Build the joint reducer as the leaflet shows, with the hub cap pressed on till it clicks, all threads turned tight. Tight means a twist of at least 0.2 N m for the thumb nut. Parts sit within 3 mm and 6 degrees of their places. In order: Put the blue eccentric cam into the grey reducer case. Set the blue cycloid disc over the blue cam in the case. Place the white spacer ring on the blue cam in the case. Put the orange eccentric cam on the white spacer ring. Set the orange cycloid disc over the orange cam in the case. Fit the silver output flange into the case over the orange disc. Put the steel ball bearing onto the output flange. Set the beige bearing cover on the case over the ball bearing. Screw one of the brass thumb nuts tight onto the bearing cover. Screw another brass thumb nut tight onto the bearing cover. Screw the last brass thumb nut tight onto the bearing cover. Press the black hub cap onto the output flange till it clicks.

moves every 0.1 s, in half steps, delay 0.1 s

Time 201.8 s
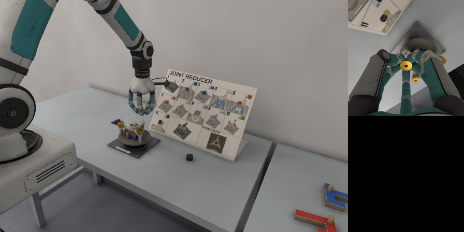C526 R474609486500600500430500428020t500483646i516495646m511514645r489516645l483494645e432483417

R500518497
R500506497
hold
hold
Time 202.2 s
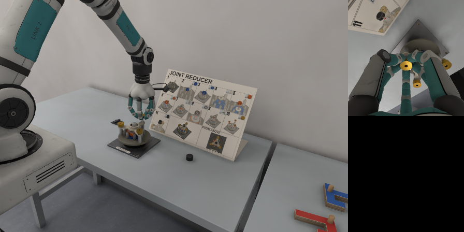C526 R474611486500600501430500428020t500483646i516495646m511514645r489516645l483494645e433484418

hold
hold
R502498496
R503500495
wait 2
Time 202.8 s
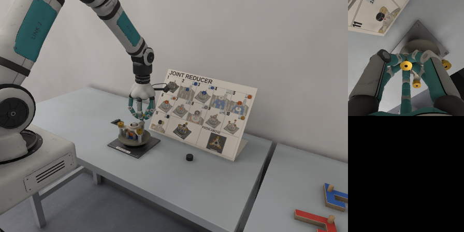C526 R474612486500600501430500428020t500483646i516495646m511514645r489516645l483494645e434484418

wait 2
R500500500
R500502500499500498500
R500506500
R500506497
R500506497
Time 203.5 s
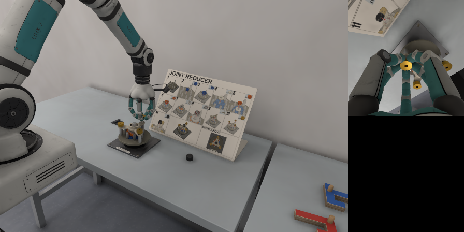C526 R474613486501600500430500428020t500483646i516495646m511514645r489516645l483494645e434484419

R500508497m490487491l515505492
R500508497
R500506497
hold
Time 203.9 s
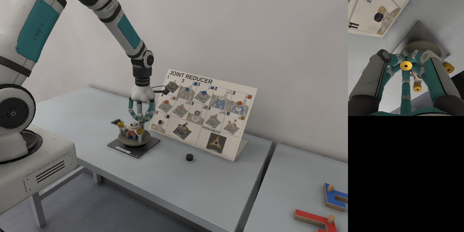C526 R474615486501600500430500428020t500483646i516495646m510515645r489515645l483494646e434485420

hold
R499500498500522500500
R499500498500550500500m492486491r509486491l514507491
R499500498500576500500
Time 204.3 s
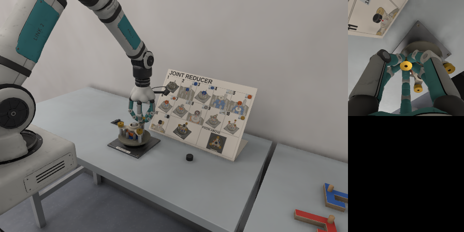C526 R474615486501600500422500437020t500483646i516495646m510515645r489515645l483494645e434485420

R499500498500594500500
R499500498500602500500t500511493i484505491m491487491r507486491l513505492
R499500498501606502500
R499500498501606502500
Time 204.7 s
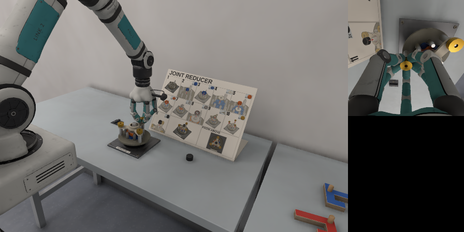C526 R474615486500600499400500502020t500483645i517495646m511514645r490516645l483494645e434485420

R499498498500606500500
R500498500500606500500m491488492r507487492
R500498500500606500500
R502498499500604500500
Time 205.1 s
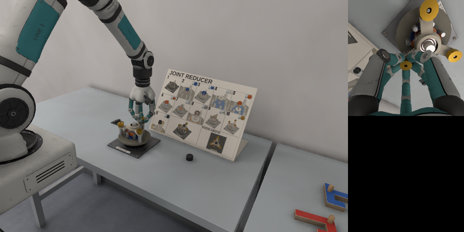C526 R474615486500600500432500573020t500483645i517494646m511514645r489515645l483494645e434485420

R502498499500604500500
R502498499502606499500
R502498499502606499500
R502498499500604500500
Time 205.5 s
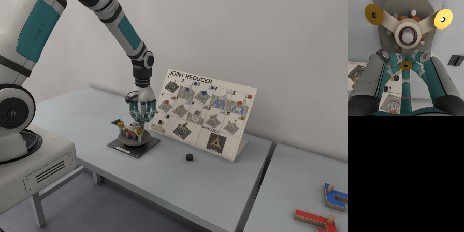C526 R474615486500600500505500600020t500483645i517494646m511514645r489515645l483494645e434485420

R502498499500604500500
R502498499500604500500
R500498497502604499500
R500498497502604499500
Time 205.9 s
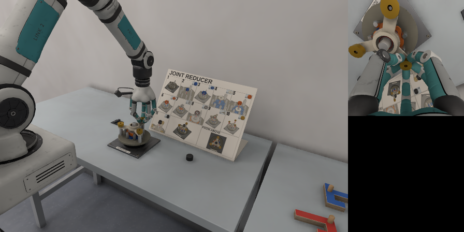C526 R474615486500600499574501567020t500483645i517495646m511514645r489515645l483494645e434485420

R500498497500604500500
R502496496501604502500
R502496496500606500500
R500498497500606500500
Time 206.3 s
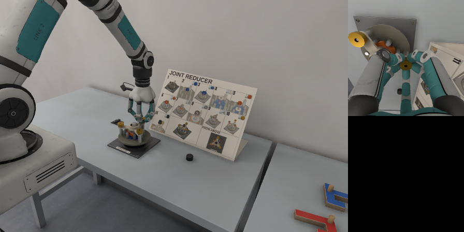C526 R474615486500600500600500494020t500483645i517494646m511514645r489515645l483494645e434485420

R500496497500604500500
R499496496500604500500
R499496496500604500500
R499496496500604500500
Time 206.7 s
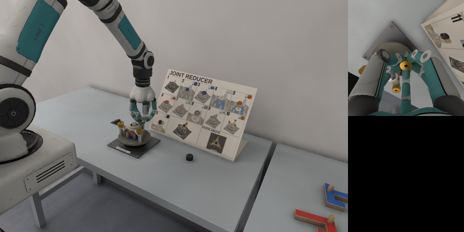C526 R474615486500600500565500424020t500483645i517495646m511514645r489515645l483494645e434485420

R499496496500604500500
R499496496500604500500t500510495i486504492m492489493r506488493l512504494
R499496496500590500500t500505497i493502496m496495497r503494497l505502497
R499496496500568500500t500500499i500501500m500501500r500501500l500501500
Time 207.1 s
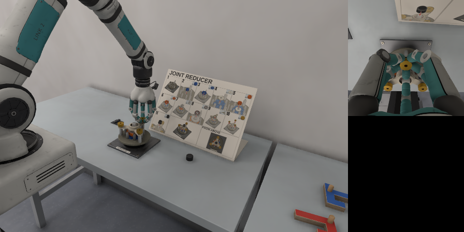C526 R474615486500600500494500400020t500482645i517494646m511514645r489515645l483494645e434485420

R497496497500540500500t500500499i501500500l499500500
R497494497500512500500t500500499m500501500r499501500
R500492497500482500500t500500499i500500499m500501500l499500500
R500490497500458500500t500499500i501500499m501501500r498501500l498499500
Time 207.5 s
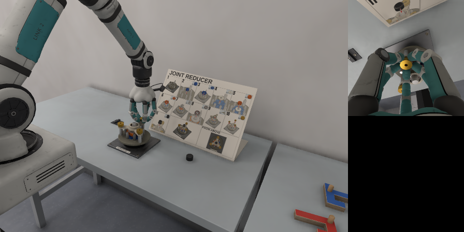C526 R474615486500600500472500404024t500480645i519493647m512516646r489517645l481493646e434485419

R500490497500434500500t500498500i502500499m502502500r499502500l498499500
R500494497500410500500t500498500r500501500
R502498499500398500500
R502498499500396500500t500499500i502499500m501501500r499500500l499500500
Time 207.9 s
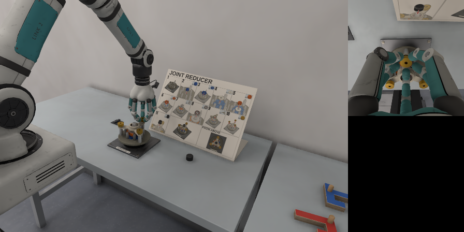C526 R474613485500600500527500404028t500478645i521493646m513517646r488518645l480493646e434484419

R500498497500396500500t500498501i502499501m501502500r498501501l498500500
R500498497500396500500t500498501i502499501m501502501r498502501l497500501
R500498497500396500500t500498501
R500498497500396500500
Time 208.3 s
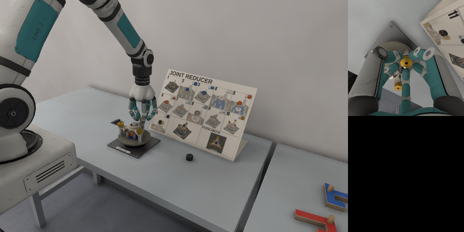C526 R474613485500600500592500460032t500476646i523493646m515520646r486519646l477493646e434484419

R499498498501396502500i501500500
R500498500501396502500
R502500499500396500500
R502500496500396500500
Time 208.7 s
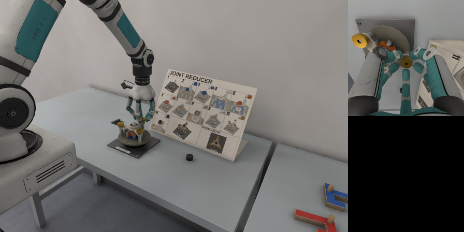C526 R474613486500600500596500528033t500476646i523493646m515520647r486520646l477493647e434484419

R500498497500396500500
R500498497500396500500
R500498497500396500500
R500498497500396500500
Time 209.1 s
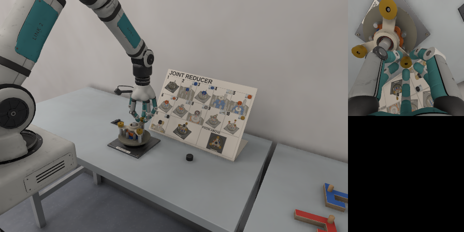C526 R474613486500600500547500588033t500476646i524493646m515520647r486520646l477493647e434484419

R500498497500396500500
R500498497500396500500
R502498499500396500500
R500498500500398500500
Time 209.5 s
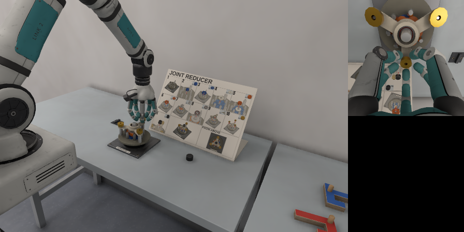C526 R474613486500600500461500592033t500476646i524493646m515520647r486520646l477493647e434485419

R499498498500398500500
R500498497500396500500
R500498497500396500500
R500498497500396500500
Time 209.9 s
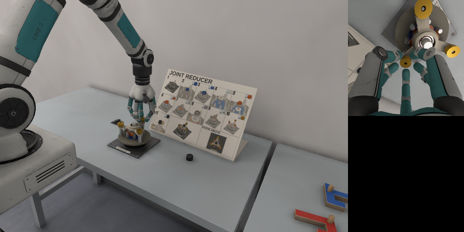C526 R474613486500600499412500547033t500476646i524493646m515520647r486520646l477493647e434485419

R500500497500396500500
R500500497500396500500
R500502497501396502500
R500502497501406502500t500503500i497501500m498497500r501498501l503501500
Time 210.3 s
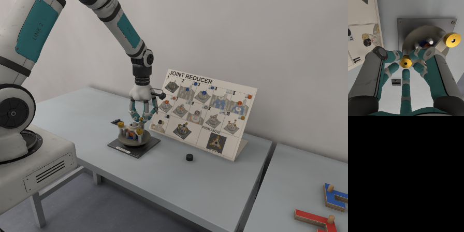C526 R474614486500600500408500461033t500476646i524493646m515520647r486520646l477493647e434485419

R500502497500424500500t500505500i494502500m497496500r503496501l505502500
R500500497502450499500i496501500m497496500
R500500497502478499500t500505500i495501500m496496500r503495500l505502500
R500498497500494500500t500501500i495501500m496496500r503495500l505502500
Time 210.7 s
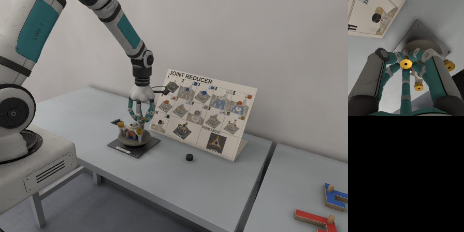C526 R474614486501600500430500428025t500480647i520494647m512516647r488516647l481494647e434485419

Rt500499500m497496500l501500500
Rt500505497i494502496m496495496r504494496l507502496
R500500497500512500500t500510495i488504492m493490492r508489492l514504492
R502500499500534500500t500513494i485505490m491488490r510487490l517506490
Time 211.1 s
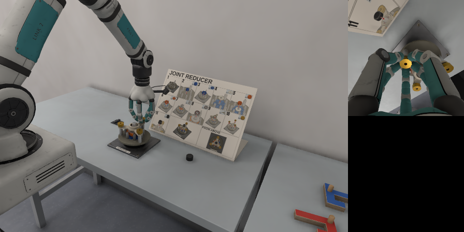C526 R474614485500600500429500430020t500480646i518494646m510514646r490514647l482494647e434485420

R502498499500558500500t500510496i488504494m493491494r507490493l513505493
R500496497500582500500t500509496i488503494
R500498497500598500500t500509495i487503493m492490493r507488492l513504492
R500498497500604500500t500511494i485504492m491488492r508486491l515504491
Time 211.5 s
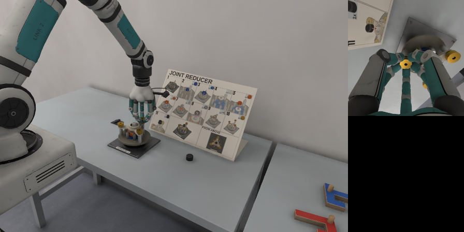C526 R474615486500600500402500480020t500481646i518494646m510514646r490515647l483495647e434485420

R500498497500606500500t500512493i483505490m490486490r509484489l518505489
R500498497500606500500
R500496497500604500500
R500496497500604500500
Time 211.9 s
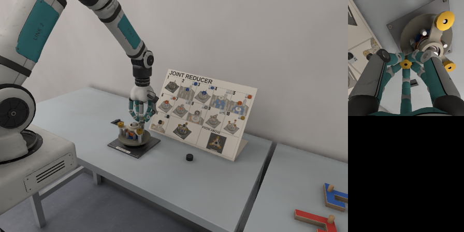C526 R474615486500600499418500557020t500482646i517495646m510514646r490514646l483495646e434485420

R499498496500604500500
R499498496500604500500
R499496496500606500500
R499496496500606500500
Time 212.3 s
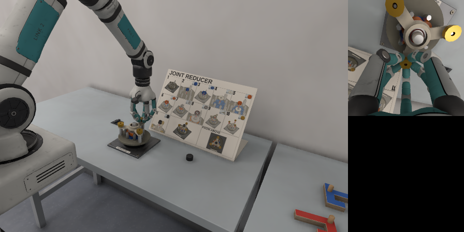C526 R474615486500600500473500596020t500482646i517495646m510514646r490514646l483495646e434485420

R499498496500604500500
R499498496500604500500
R499496496500604500500
R499498496500604500500
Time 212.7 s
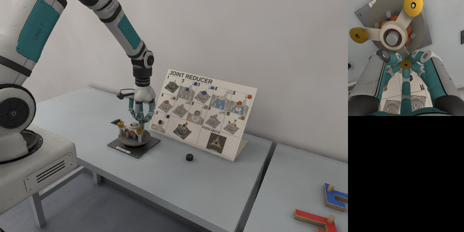C526 R474615486500600500558500581020t500482646i517495646m510514646r490514646l483495646e434485420

R499498496501604502500
R499496496501606502500
R499498496500606500500i483503491r508483490
R497498497500604500500
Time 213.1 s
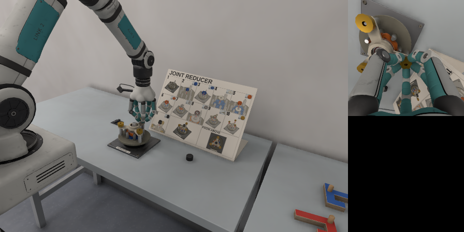C526 R474615486500600500597500525020t500482646i517495646m510514646r490514646l483495646e434485420

R497496497500604500500
R497498497500604500500
R497498497500604500500
R499498498500604500500
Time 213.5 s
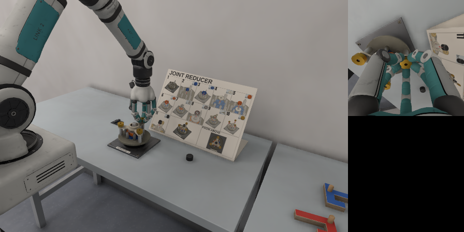C526 R474615486500600500580500441020t500482646i518495646m511514646r490514646l483495646e434485420

R499498498500604500500
R499498498500604500500
R499498498500606500500
R499498498500600500500t500509496i487503493m493491494r505488493l512504493
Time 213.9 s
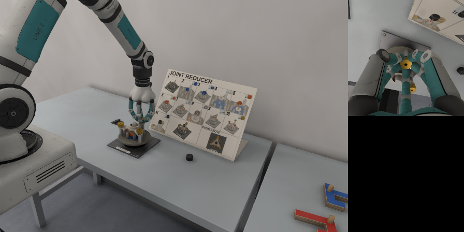C526 R474615486500600500524500403020t500482646i517495646m510514646r490514646l483495646e434485420

R499498498502582499500t500503499i496501498m498497498r502496498l504501498
R499496498502558499500t500499500i501500500m500501500r500501500l499500500
R500496497500528500500
R500496497500500500500m500501500r499500500l499500500
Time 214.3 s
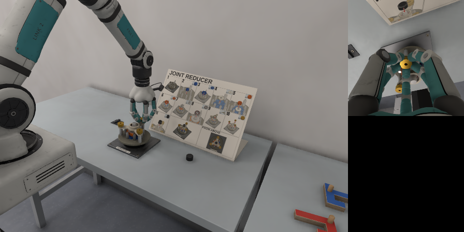C526 R474615486501600500470500405023t500480647i519494647m512515647r490516647l482494647e434485420

R500492497500474500500t500499499i500500499r499500499
R500490497500448500500t500497499i503499499m502502499r497502499l497499499
R502494499500422500500t500496499i504498499m502503499r497503499
R502498499500404500500t500497500r498503500l497499500
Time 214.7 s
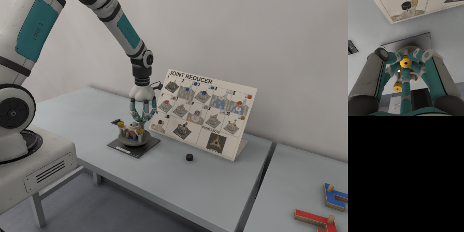C526 R474614486500600500506500400028t500477645i521493646m513517646r488517646l480494646e434484419

R500498497500398500500i502499501m502503501r498503501l497499501
R500498497500396500500t500500501
R500498497500396500500t500500501
R502498499500396500500r499501500l499499500
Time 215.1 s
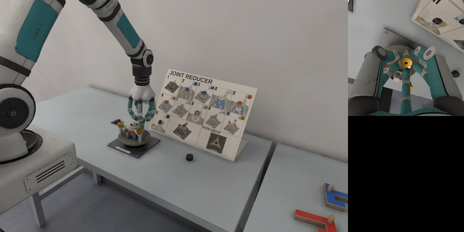C526 R474614486501600500575500434033t500476646i524492647m514519647r486520647l477493647e434484419

R502498499501396502500t500499500m500501500
R500498497498396501500
R500498497500396500500
R499498498500396500500
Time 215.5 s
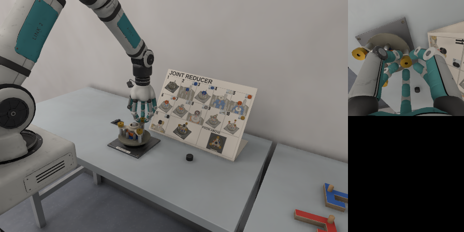C526 R474613486500600500600500507034t500475646i524492647m514520647r485520647l476492647e434484419

R500498497500396500500
R500498497500396500500
R500498497500396500500
R502498499500396500500
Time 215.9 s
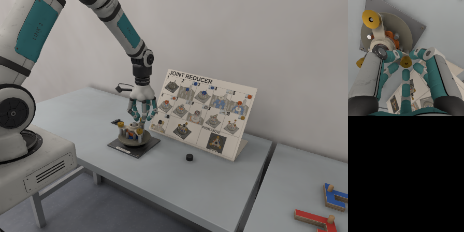C526 R474613486500600500572500569034t500475646i524492647m514520647r485520647l476492647e434484419

R502498499500396500500
R500500497500396500500
R500500497500396500500
R500498497500398500500
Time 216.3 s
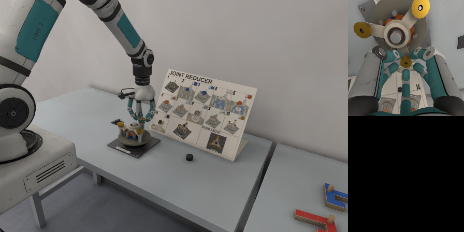C526 R474614486500600500502500600034t500475646i524492647m514520647r485520647l476492647e434485419

R500498497500398500500
R500498497500396500500
R500498497500396500500
R500498497500396500500
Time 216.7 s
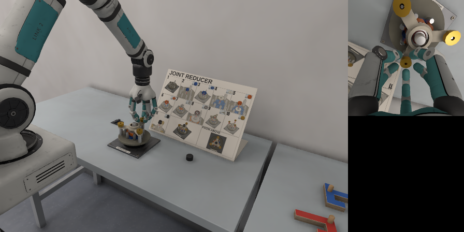C526 R474614486500600500424500565034t500475646i524492647m514520647r485520647l476492647e434484419

R499498498500396500500
R499498498500396500500
R500498497500396500500
R500502497500396500500
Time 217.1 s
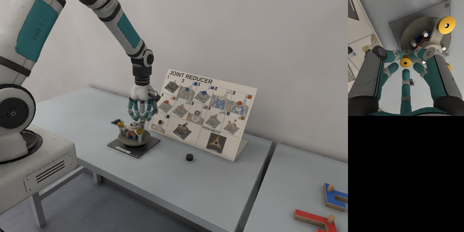C526 R474614486500600500400500491034t500475646i524492647m514520647r485520647l476492647e434484419

R500504497500398500500i499500500m500499500r501499500l501500500
R502504499500412500500t500504500i495501500m498496500r503496500l504502500
R502502499500434500500t500507500i495502500m497496500r505494500l507503500
R500500497501462502500t500510500i495502500m497496500r503496500l505502500
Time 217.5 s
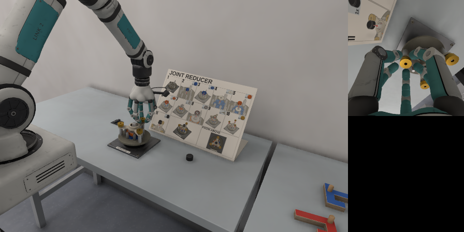C526 R474615486500600499426500432028t500478646i520493647m513518647r487517647l479493647e434485420

R500498497503486500500t500505500i495502500m497496500r503496500l505502500
Rt500499500i499500500m497496500r501498500l504501500
R499500496500500500500t500504498i494502497m497496497r504495497l506501497
R500500497500502500500t500510495i488504493m493491493r508489493l512504493
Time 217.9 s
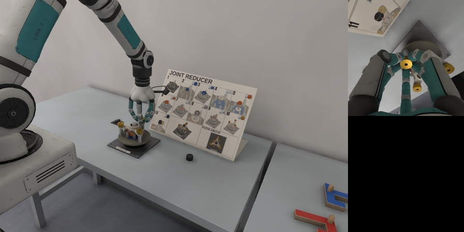C526 R474615486500600500431500428022t500480647i519494647m511515647r489515647l482494648e434485420

R500500497500520500500t500515492i482506489m490486489r511485489l518506488
R500498497500542500500i482505489
R500498497500568500500m490487491
R500496497500592500500r509485490
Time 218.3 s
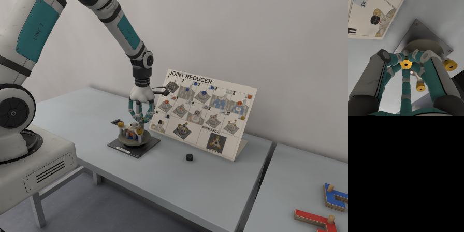C526 R474615486500600500417500445020t500482646i518495646m511514646r491515646l484495646e434485420

R500496497500602500500
R500498497500604500500
R499498496500604500500
R499496496500606500500
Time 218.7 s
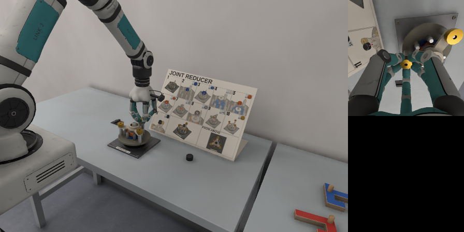C526 R474615486501600500402501518020t500482646i518495646m511514646r490515646l483495646e434485420

R499496496500606500500
R500498497501604502500
R499498496501604502500
R499496496500604500500
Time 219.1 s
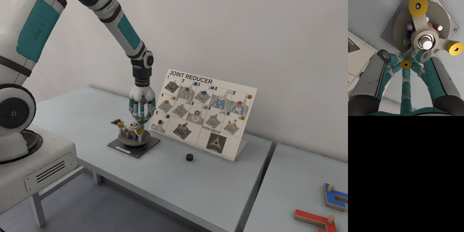C526 R474615486500600500444500583020t500482646i517495646m510514646r490515646l483495646e434485420

R499498496500604500500i483503491m491487491r509484490
R500498497500604500500
R500496497501606502500
R499498496501606502500
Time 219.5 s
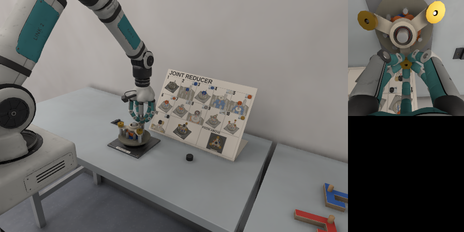C526 R474615486500600500530500595020t500482646i517494646m511514646r490515646l483495646e434485420

R497498497500604500500
R499498498500604500500
R499498498500604500500
R500498497501604502500
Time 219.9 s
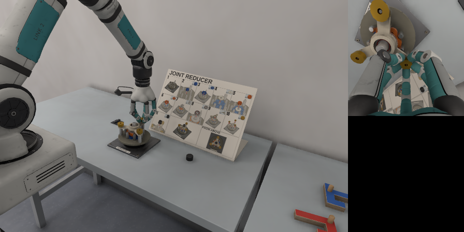C526 R474615486500600500584500554020t500482646i517494646m511514646r490515646l483495646e434485420

R500498497501604502500r508483489l517505490
R499498498500606500500
R499498498500606500500
R499498498500604500500
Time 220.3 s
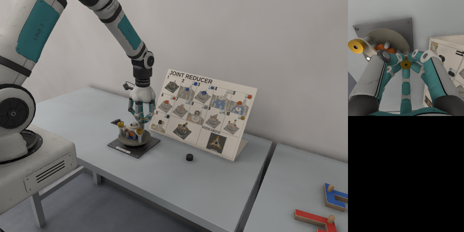C526 R474615486500600500597500478020t500482646i518494646m511514646r490514646l483495646e434485420

R500498497500604500500
R500498497500604500500
R500498497500604500500
R500498497500604500500
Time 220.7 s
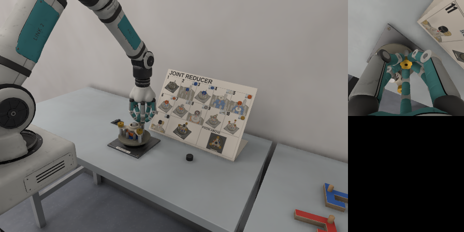C526 R474615486500600500553500415020t500482646i518494646m511514646r490514646l484495646e434485420

R500498497500604500500
R500498497500594500500t500507497i491502496m495494497r505492496l509503496
R500498497500574500500t500501500i499500500m500500501r501500500l501500500
R500496497500546500500t500499500i501500500m500501500r500501500l499500500
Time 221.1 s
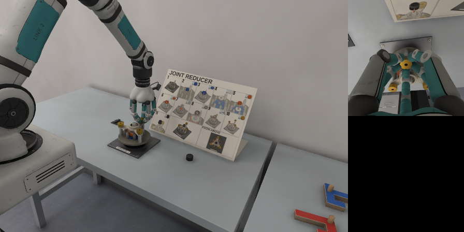C526 R474615486500600500477500403021t500481647i518494647m511515646r490515647l483495647e434485420

R500496497m500500499r499500499
R500494497500488500500t500500499i501500499m500501499r499500499l500500499
R500492497500464500500t500499499m501501499l499500499
R500492497502438499500t500496499i504499499m503504500r497504500l496498499
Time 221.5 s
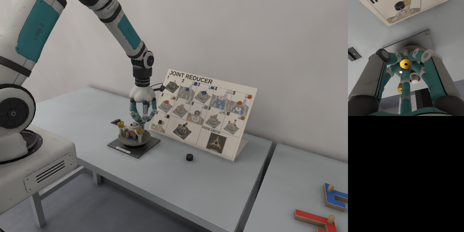C526 R474614486500600500482500402024t500479647i520494647m512516646r489516646l481494646e434485419

R502494499502414499500t500495499i505498499m503504500l495498499
R502496499500400500500t500496500i503499500l495498500
R500498497500396500500m501502501l497499501
R500498497500396500500l499500501
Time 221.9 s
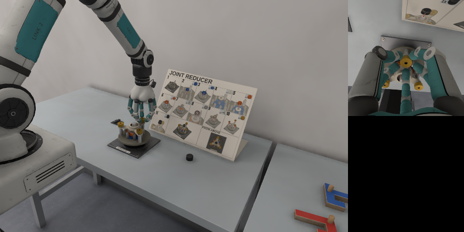C526 R474614486500600500542500409033t500475646i524492646m515519646r486519646l477492646e434484419

R500498497500396500500
R500498500500396500500
R500498497500396500500r500501500
R500498497500396500500
